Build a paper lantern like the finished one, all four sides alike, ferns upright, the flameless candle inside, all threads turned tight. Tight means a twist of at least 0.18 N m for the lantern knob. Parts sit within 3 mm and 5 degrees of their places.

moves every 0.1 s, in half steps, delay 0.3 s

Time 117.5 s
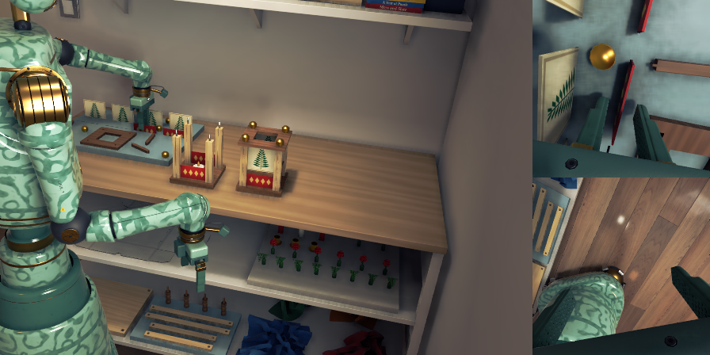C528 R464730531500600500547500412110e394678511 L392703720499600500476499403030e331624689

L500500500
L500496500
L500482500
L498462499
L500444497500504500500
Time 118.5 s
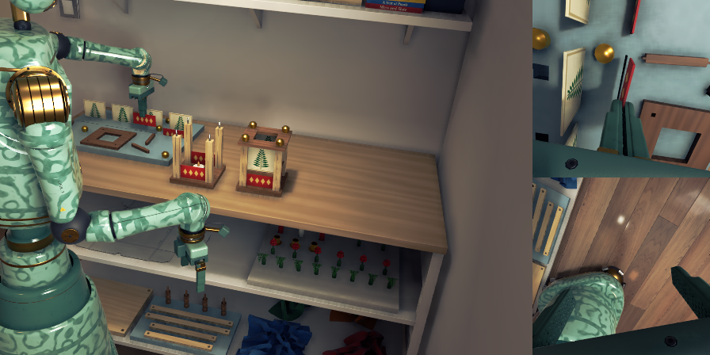C528 R464730531500600500547500412110e395678511 L392689720500600499470499405001e328619690

L534454450498534499500
L537464445498534499500
L540474438498534499500
L544478433498534499500
L545480431498534499500
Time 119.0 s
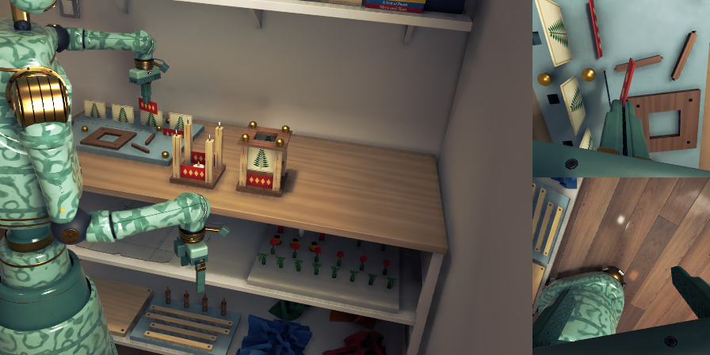C528 R464730531500600500547500412110e395679511 L400673709501600499441500419001e328614692

L546482430500536500500
L545482431498536499500
L545482431498534499500
L545482431498534499500
L545482431498534499500
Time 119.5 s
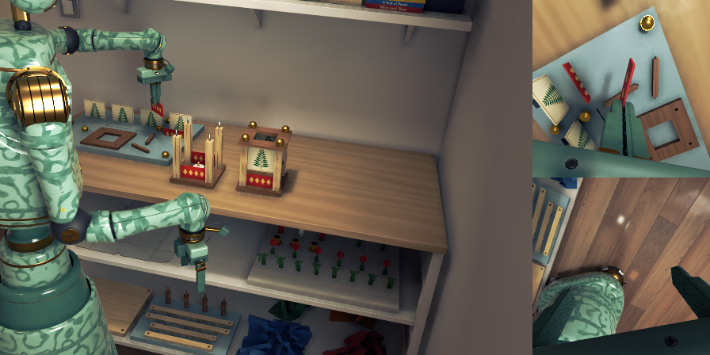C528 R464730531500600500547500412110e395679511 L412667691502600498418500443001e338615692

L545482431498534499500
L545482431498534499500
L545482431497534500500
L545482431497534500500
L545480431498534499500
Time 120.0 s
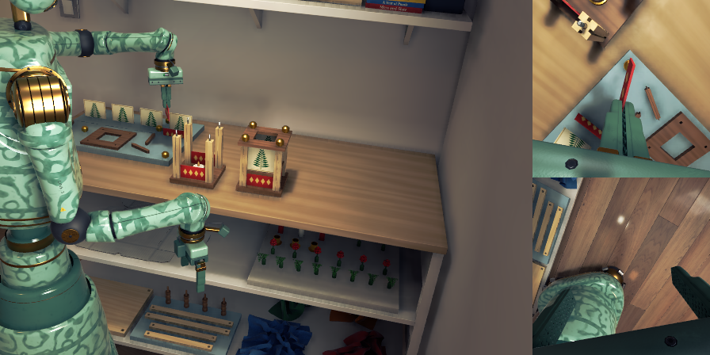C528 R464730531500600500547500412110e395679511 L426662670501600496403500477001e356616688

L543482435498532499500
L538488441498530499500
L530496452498526499500
L520506470498520499500
L508516486498512499500
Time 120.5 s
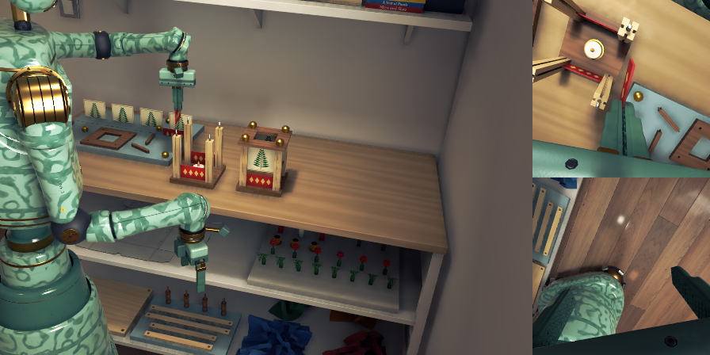C528 R464730531500600500547500412110e395679511 L438657652499600494400500508001e372615681

L501512496500506500500
hold
hold
hold
L500506500
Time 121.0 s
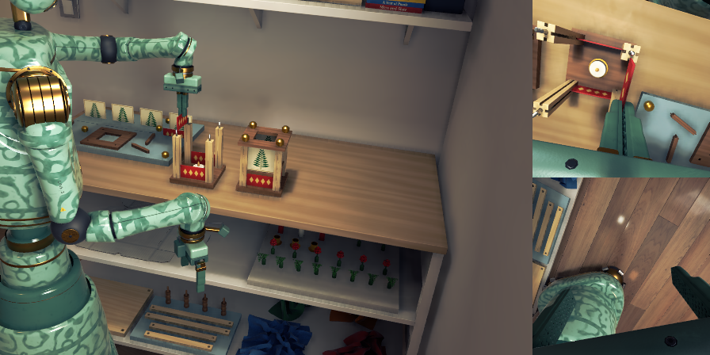C528 R464730531500600500547500412110e395679511 L441660648499600493402500519001e376617678

L500512500
L500512500
L499508502
L499508504
L499508504
L500508503
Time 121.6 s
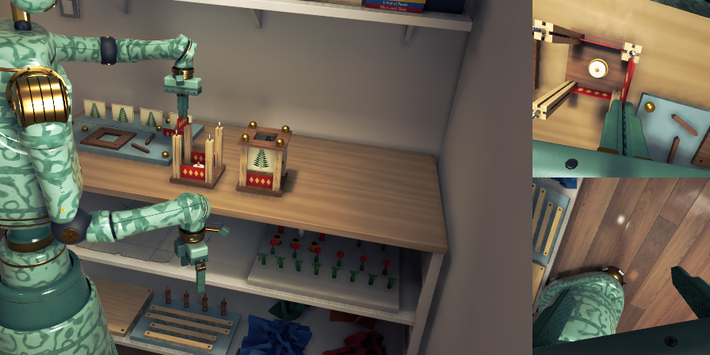C528 R464730531499600500547500412110e395679511 L441662648499600493402500519001e376618678

L500508500
hold
L498502499
hold
hold
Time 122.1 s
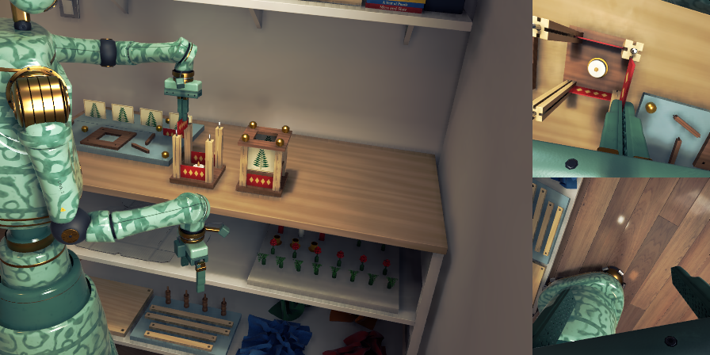C528 R464730531500600500547500412110e395679511 L441664649499600493402500519001e375620678

hold
hold
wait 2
L500504497506500499500
L501512496511500498500
L501524496510500500500
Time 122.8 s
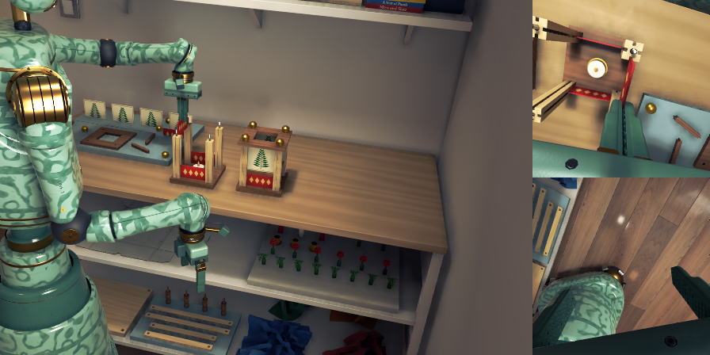C528 R464730531500600500547500412110e395679511 L441665648499600493402500519001e375620678

L498536496506500499500
L498554499503500500500
L499566502
L500574500e491552481
L501576498
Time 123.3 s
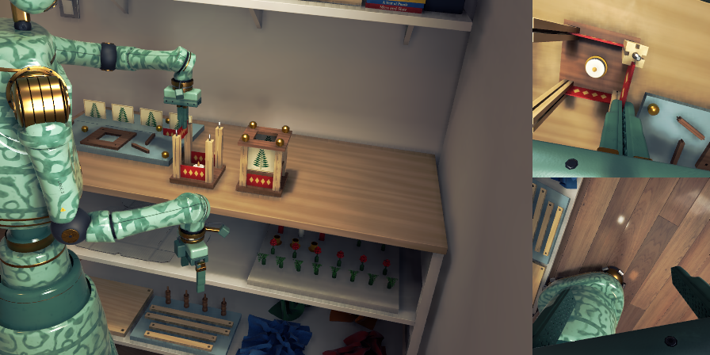C528 R464730531500600500547500412110e395679511 L441673648499600500402499519001e376624676

L498572499
L500564500
L500548500
L498532499
L498520499
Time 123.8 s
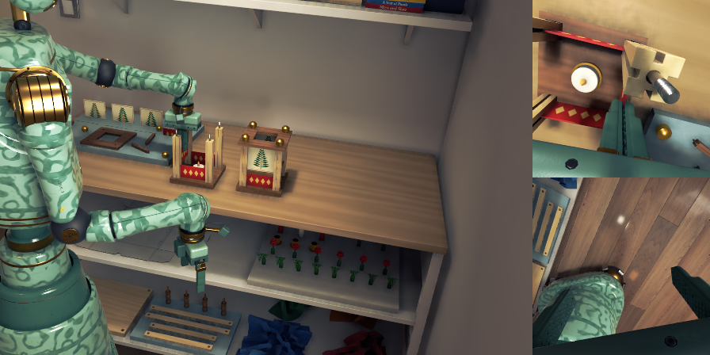C528 R464730531500600500547500412110e394678511 L441694648499600500402499519001e374637671

L500512500
L500506500
hold
hold
L500502500500500500529
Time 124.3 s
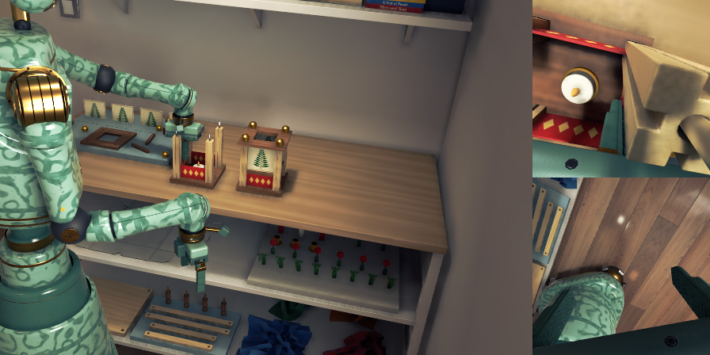C528 R464730531500600500547500412110e394678511 L441699648499600500402499519001e373639670

hold
hold
L498498499
L498488499
L497470500
L499448502
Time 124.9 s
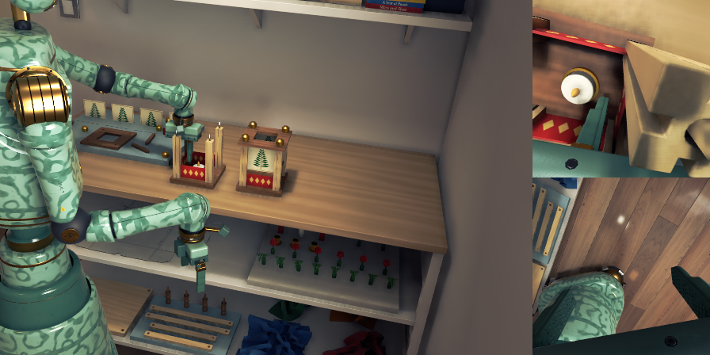C528 R464730531500600500547500412110e394678511 L441699648499600500402499519030e373639669

L500430500
L498420499500498500500
L498414499500494500500
L497414508499486502500
L494418515499474502500
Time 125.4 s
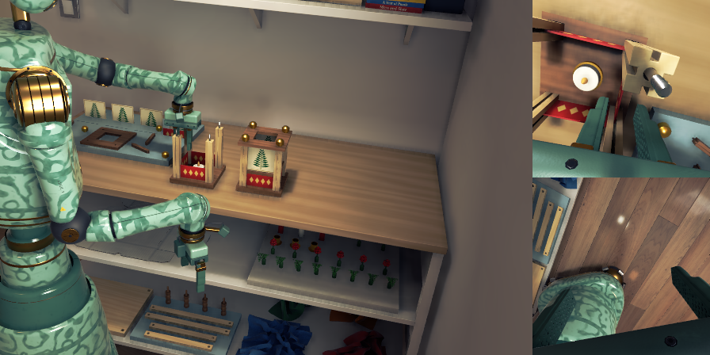C528 R464730531499600500547500412110e395678511 L441684648500600500402500519030e374632674

L490428527500466500500
L488444541500466500500
L484462553499466502500
L481476560499466502500
L481488568500466500500
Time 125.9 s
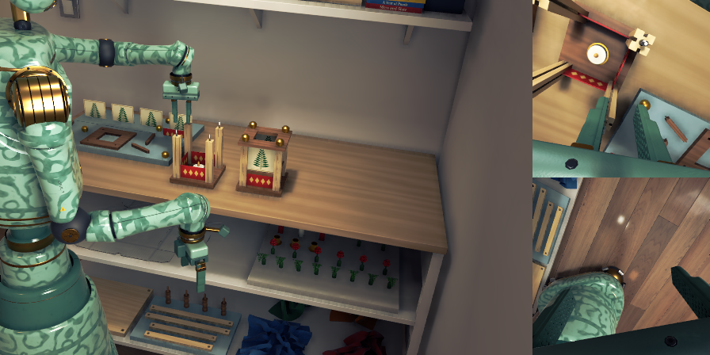C528 R464730531500600500547500412110e395678511 L439664654500600500400500494030e373618680

L479498574500466500500
L476502577500466500500
L477504580500464500500
L477506580500466500500
L476508577500466500500
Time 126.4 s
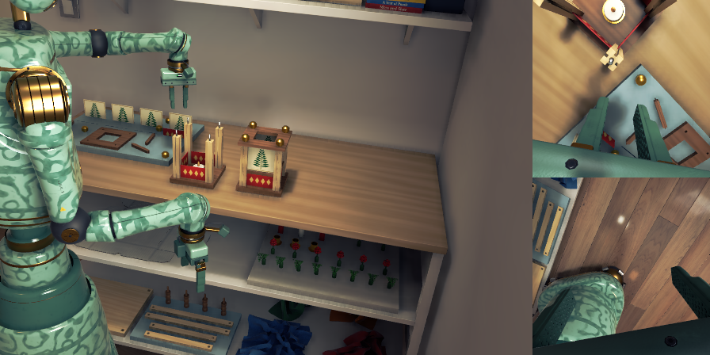C528 R464730531499600500547500412110e394678511 L434661673500600500408499462030e363614686

L479512574501466498500
L480518572503466500500
L480524565502466501500
L482532559500464500500
L483540554501466498500
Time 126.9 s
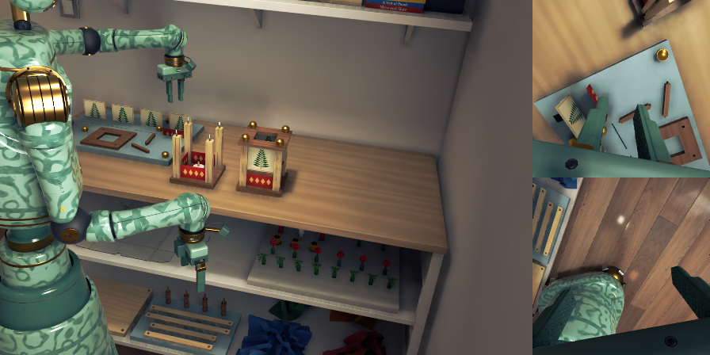C528 R464730531500600500547500412110e394678511 L427664694500600500425500433030e356614688

L486548549501466498500
L489558542500466500500
L491566536500466500500
L493572527501468498500
L495576516501470498500
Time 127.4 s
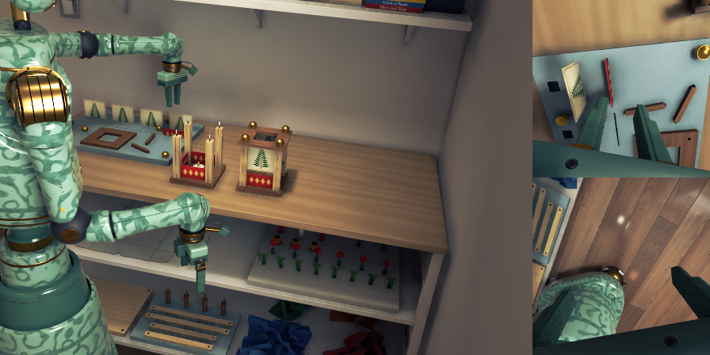C528 R464730531500600500547500412110e394678511 L423675708500600500449500414030e354617688

L497566508501476498500
L498548503502484501500
L500526500502492501500
L500510500
hold
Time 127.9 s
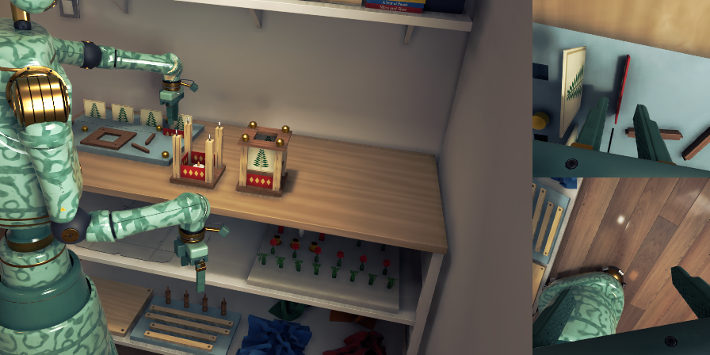C528 R464730531500600500547500412110e394678511 L422695713500600500475500403030e357625685

hold
L500514497
L501528496498498499500
L500530497
L498524499500500500500
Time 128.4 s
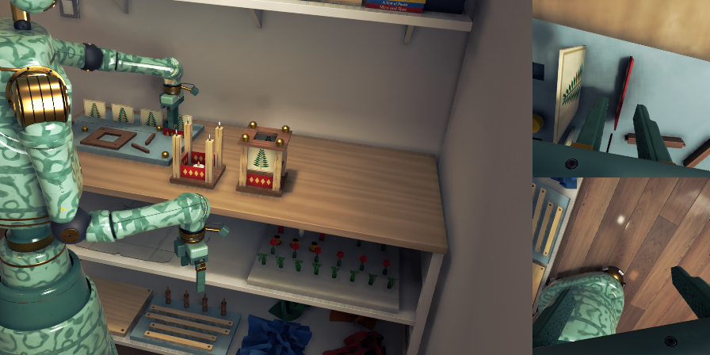C528 R464730531500600500547500412110e395678511 L422698713500600500476500403030e357627684

L498512499
hold
hold
L500500500500500500470
hold
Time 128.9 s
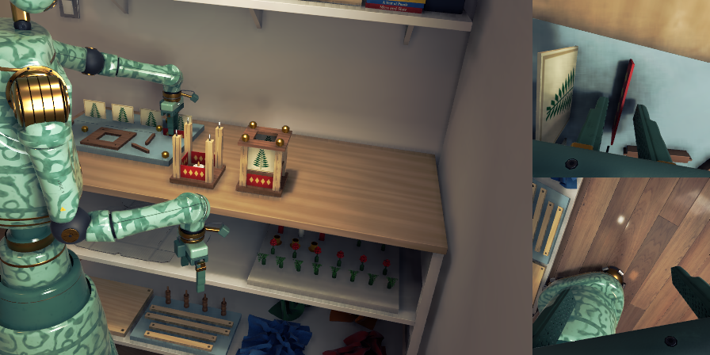C528 R464730531500600500547500412110e394678511 L422703713500600500477500403030e359629683

L500498500
hold
L498496499
L498480499
L498460499
L500444497500506500500
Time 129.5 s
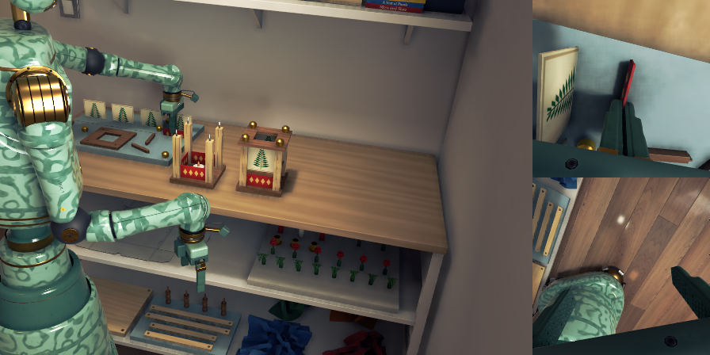C528 R464730531500600500547500412110e394678511 L422703713500600500477500403001e359629683

L501436496500512500500
L506424492500520500500
L509416484498530499500
L515418476498534499500
L521430468500534500500
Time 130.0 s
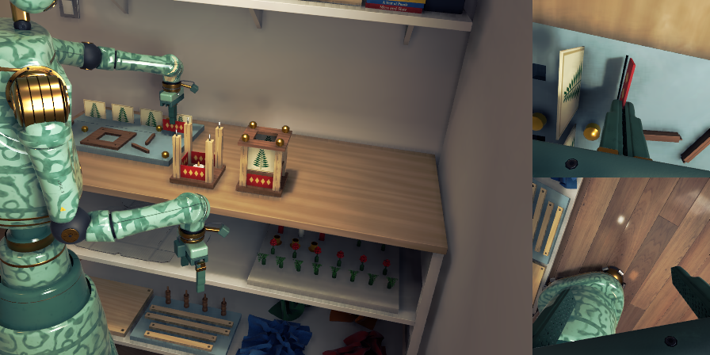C528 R464730531500600500547500412110e394678511 L422690712500600500470500405001e355623686

L528442458498534499500
L530452452498534499500
L533462447498536499500
L537470443498534499500
L541478436498534499500
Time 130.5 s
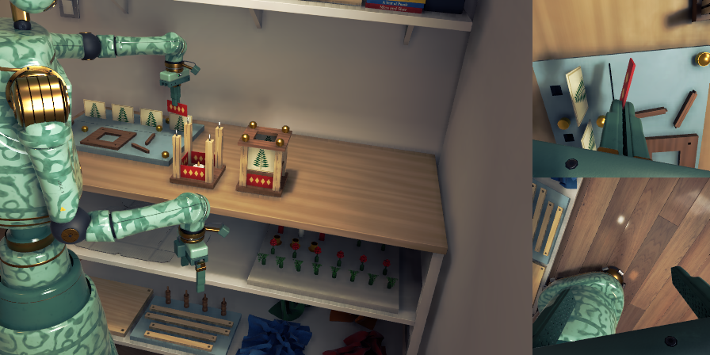C528 R464730531500600500547500412110e395678511 L427671705501600499444500417001e356617687

L544482433498534499500
L543484430498534499500
L543486430498534499500
L546488430498534499500
L546488430498534499500
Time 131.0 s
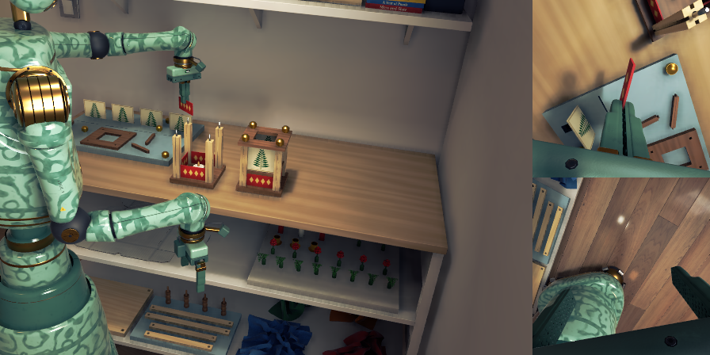C528 R464730531500600500547500412110e394678511 L438664689502600497420500440001e365615684

L543488430498534499500
L543488430498534499500
L545486431498534499500
L545486431498534499500
L545488429498534499500
